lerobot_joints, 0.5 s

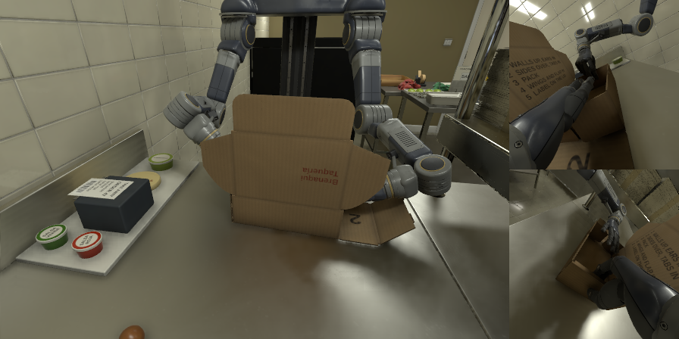R joints 19 40 -27 67 60 -90 -76, 536 -102 51, 6 12 -99, 7 99 13, 5, tips 16 41 123, 24 60 124, 6 61 124, -11 44 57, -22 42 51. L joints 13 42 2 38 64 -98 -92, 533 117 16, -13 -52 -85, -18 85 -49, 29, tips 55 -104 74, 26 -143 96, 5 -153 102, -18 -145 98, -39 -122 87. Torso joints 689. Base. Camera 1103 37 404, -87 -16 -46, -18 98 0
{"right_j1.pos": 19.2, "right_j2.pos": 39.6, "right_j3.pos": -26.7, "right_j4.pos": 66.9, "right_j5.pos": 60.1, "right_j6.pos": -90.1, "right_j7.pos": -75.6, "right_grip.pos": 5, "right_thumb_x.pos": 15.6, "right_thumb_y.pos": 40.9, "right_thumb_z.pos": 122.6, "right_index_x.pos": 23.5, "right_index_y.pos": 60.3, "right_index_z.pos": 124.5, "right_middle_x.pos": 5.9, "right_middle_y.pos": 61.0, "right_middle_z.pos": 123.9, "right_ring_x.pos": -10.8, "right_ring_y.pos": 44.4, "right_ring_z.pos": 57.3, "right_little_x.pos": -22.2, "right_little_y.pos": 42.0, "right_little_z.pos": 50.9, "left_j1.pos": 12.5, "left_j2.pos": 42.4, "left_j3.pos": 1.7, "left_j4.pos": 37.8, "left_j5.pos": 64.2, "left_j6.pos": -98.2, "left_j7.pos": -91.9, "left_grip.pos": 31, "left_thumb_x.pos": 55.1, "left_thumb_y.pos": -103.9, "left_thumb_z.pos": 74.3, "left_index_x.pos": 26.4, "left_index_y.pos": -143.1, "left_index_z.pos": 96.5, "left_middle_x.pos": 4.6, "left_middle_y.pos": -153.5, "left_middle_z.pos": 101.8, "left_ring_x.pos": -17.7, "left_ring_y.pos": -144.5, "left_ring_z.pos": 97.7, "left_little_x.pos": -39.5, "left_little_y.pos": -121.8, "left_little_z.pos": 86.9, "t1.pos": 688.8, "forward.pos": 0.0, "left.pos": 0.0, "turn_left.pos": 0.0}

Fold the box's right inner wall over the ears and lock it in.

{"right_j1.pos": 18.4, "right_j2.pos": 39.9, "right_j3.pos": -26.3, "right_j4.pos": 65.7, "right_j5.pos": 60.6, "right_j6.pos": -90.1, "right_j7.pos": -74.1, "right_grip.pos": 0, "right_thumb_x.pos": 16.3, "right_thumb_y.pos": 45.2, "right_thumb_z.pos": 121.3, "right_index_x.pos": 23.0, "right_index_y.pos": 57.6, "right_index_z.pos": 123.9, "right_middle_x.pos": 6.1, "right_middle_y.pos": 58.9, "right_middle_z.pos": 123.4, "right_ring_x.pos": -10.7, "right_ring_y.pos": 43.5, "right_ring_z.pos": 56.0, "right_little_x.pos": -21.8, "right_little_y.pos": 42.1, "right_little_z.pos": 50.9, "left_j1.pos": 12.5, "left_j2.pos": 41.9, "left_j3.pos": 1.9, "left_j4.pos": 38.0, "left_j5.pos": 64.4, "left_j6.pos": -98.3, "left_j7.pos": -91.9, "left_grip.pos": 31, "left_thumb_x.pos": 55.4, "left_thumb_y.pos": -103.8, "left_thumb_z.pos": 74.4, "left_index_x.pos": 26.3, "left_index_y.pos": -143.1, "left_index_z.pos": 96.4, "left_middle_x.pos": 4.6, "left_middle_y.pos": -153.6, "left_middle_z.pos": 101.7, "left_ring_x.pos": -17.8, "left_ring_y.pos": -144.5, "left_ring_z.pos": 97.8, "left_little_x.pos": -40.9, "left_little_y.pos": -123.6, "left_little_z.pos": 82.5, "t1.pos": 689.2, "forward.pos": 0.2, "left.pos": -0.1, "turn_left.pos": 0.0}
